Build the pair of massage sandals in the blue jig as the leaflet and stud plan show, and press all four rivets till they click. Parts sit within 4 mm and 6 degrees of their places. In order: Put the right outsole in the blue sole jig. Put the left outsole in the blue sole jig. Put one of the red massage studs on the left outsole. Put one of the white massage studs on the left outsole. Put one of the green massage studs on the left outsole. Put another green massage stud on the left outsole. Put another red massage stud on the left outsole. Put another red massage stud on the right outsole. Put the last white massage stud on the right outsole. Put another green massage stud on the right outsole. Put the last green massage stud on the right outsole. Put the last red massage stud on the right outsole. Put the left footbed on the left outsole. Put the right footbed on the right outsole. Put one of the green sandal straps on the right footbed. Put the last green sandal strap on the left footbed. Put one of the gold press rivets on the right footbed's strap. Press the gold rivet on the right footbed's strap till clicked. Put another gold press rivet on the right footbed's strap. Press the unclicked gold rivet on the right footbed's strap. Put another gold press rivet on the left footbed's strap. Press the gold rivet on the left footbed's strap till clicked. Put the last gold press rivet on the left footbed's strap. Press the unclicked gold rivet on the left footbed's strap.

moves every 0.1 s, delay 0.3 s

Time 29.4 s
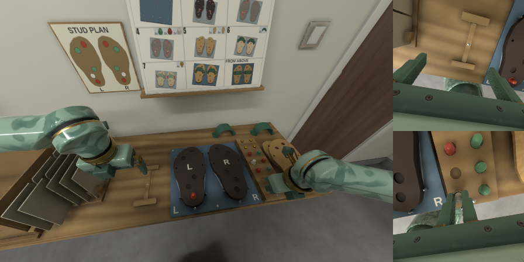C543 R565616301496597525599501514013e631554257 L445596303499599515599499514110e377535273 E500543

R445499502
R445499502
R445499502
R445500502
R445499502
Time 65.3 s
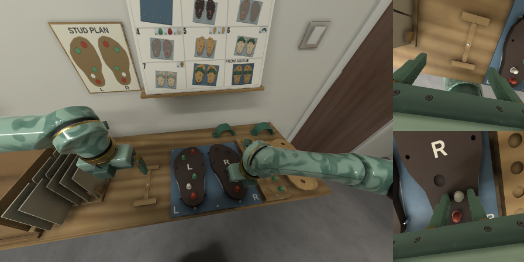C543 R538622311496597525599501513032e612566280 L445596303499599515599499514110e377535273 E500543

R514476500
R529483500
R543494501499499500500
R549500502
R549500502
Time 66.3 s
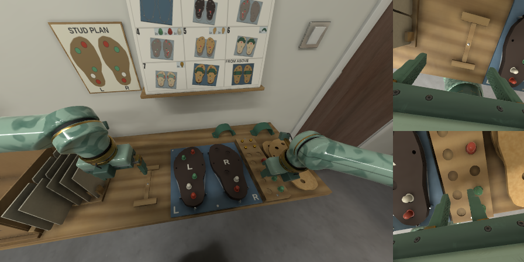C543 R571616313495597525599501514032e632554256 L445596303499599515599499514110e377535273 E500543

hold
hold
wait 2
R500506500
R500512500
R500513500
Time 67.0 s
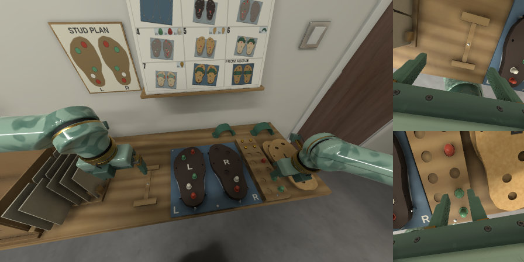C543 R577618313496597525599501514032e634553251 L445596303499599515599499514110e377535273 E500543

R500511500
R500506499
R500502499
hold
hold
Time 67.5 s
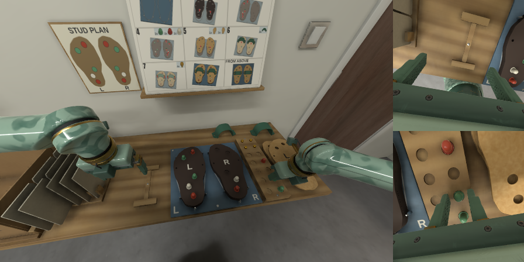C543 R577624313496597525599501514032e633555252 L445596303499599515599499514110e377535273 E500543

R500499500500500500468
hold
hold
hold
R499497499
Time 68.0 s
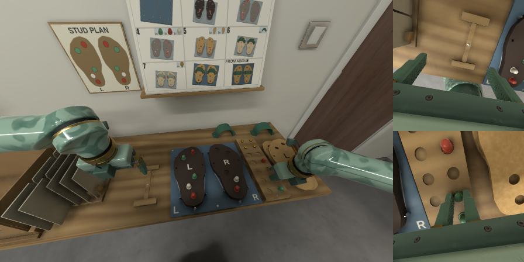C543 R577624313496597525599501514013e633555252 L445596303499599515599499514110e377535273 E500543

R497483500
R492469501
R476474503
R458487505
R450496507
R449498507
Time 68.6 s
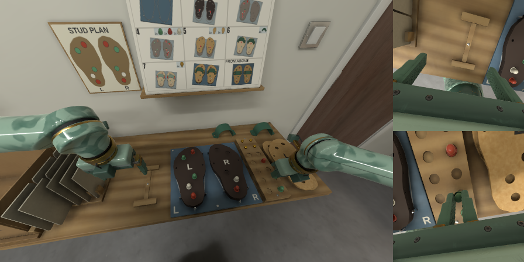C543 R574615313496597525599501514013e632554256 L445596303499599515599499514110e377535273 E500543

R449499507
R449500507
R453502506
R458504505
R473512502
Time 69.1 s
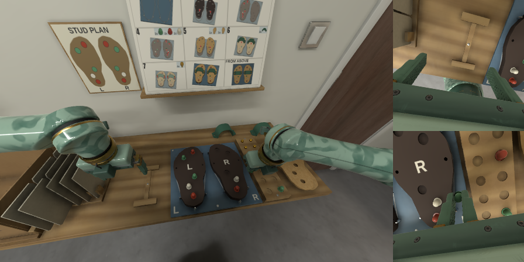C543 R546613317496597524599501514013e615560279 L445596303499599515599499514110e377535273 E500543

R488517501
R497512500
hold
R500500499
hold
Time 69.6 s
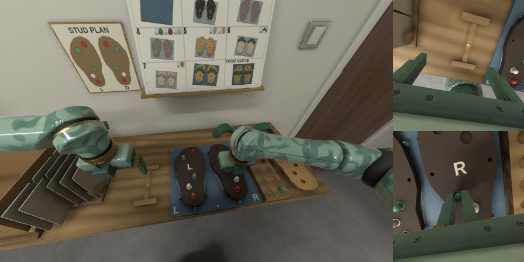C543 R531619319496597524599501514013e604565287 L445596303499599515599499514110e377535273 E500543

hold
R501503499
R501506499
R500507500
R500506500501500500500
hold
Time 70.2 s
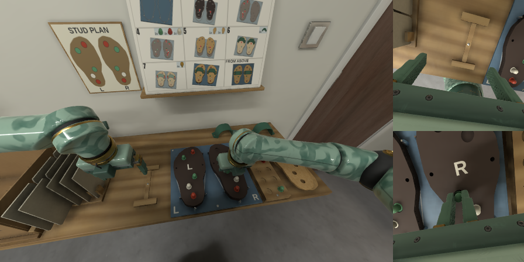C543 R531620319495597525599501514013e604566286 L445596303499599515599499514110e377535273 E500543

R500501499
hold
hold
R500500500500500500519
hold
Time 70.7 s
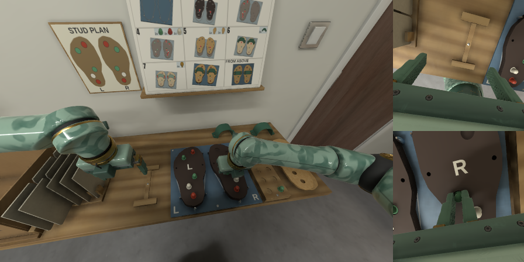C543 R531623319495597526599501514013e604567286 L445596303499599515599499514110e377535273 E500543

hold
hold
R501497499
R506486497
R514476495
R528482490
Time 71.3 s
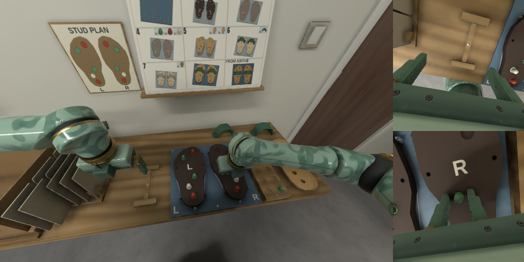C543 R531623319495597525599501514032e604567286 L445596303499599515599499514110e377535273 E500543

R542494485
R547499483
R547501482
R548501482
R547501483
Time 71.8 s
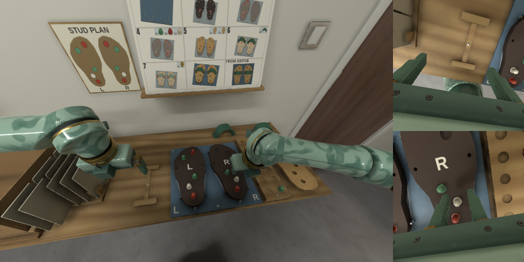C543 R545615314495596526599501514032e619561274 L445596303499599515599499514110e377535273 E500543

R543501485
R538500486
R530503489
R521506492
R511504496
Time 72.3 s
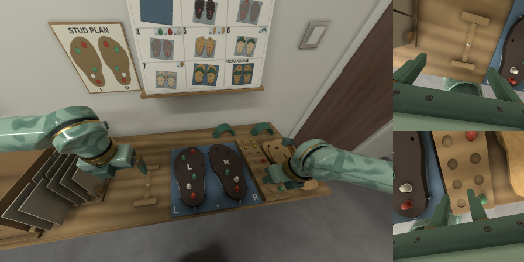C543 R571616305495597526599501514032e635552249 L445596303499599515599499514110e377535273 E500543

hold
R500500500
hold
R500501500
R500506500
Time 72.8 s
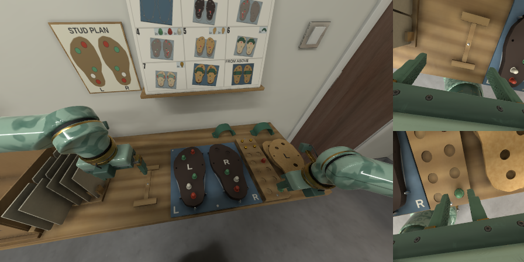C543 R578618302495597526599501514032e637550243 L445596303499599515599499514110e377535273 E500543

R500511500499500500500
R500512500
R499511499
R500507499
hold
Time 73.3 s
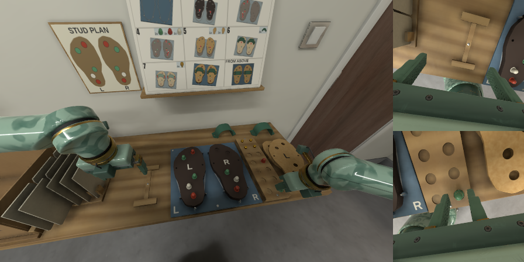C543 R578622302496597525599501514032e636551244 L445596303499599515599499514110e377535273 E500543

R500499500
hold
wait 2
R500500500500500500468
hold
hold
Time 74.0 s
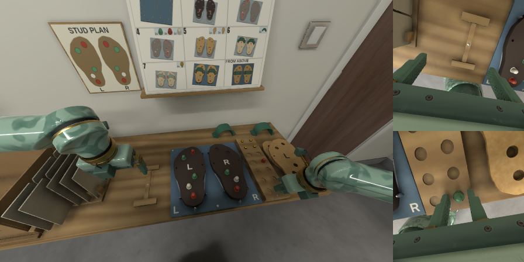C543 R578624302496597525599501514032e636552244 L445596303499599515599499514110e377535273 E500543

hold
R499490500
R497473502
R488470511
R474481524
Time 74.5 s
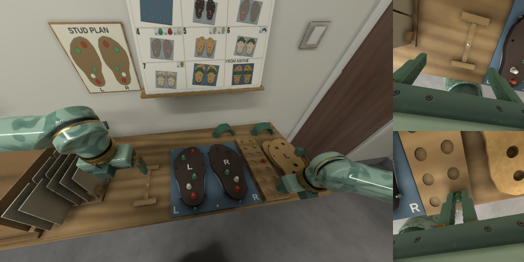C543 R578622302495597525599501514013e636552244 L445596303499599515599499514110e377535273 E500543

R466492535e479514550
R463497538e473512552
R462499537
R462499536
R462499536
